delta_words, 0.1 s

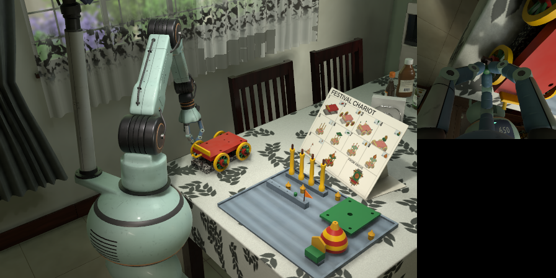R -120 880 1653, 9 99 -12, 64 -15 -76, 7, tips 0 -12 146, 10 6 146, -10 6 146. Base. Camera 961, -3 47 88, 100 6 0

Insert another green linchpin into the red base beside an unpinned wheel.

R down 3 close 7t500505498i494497497m508496496
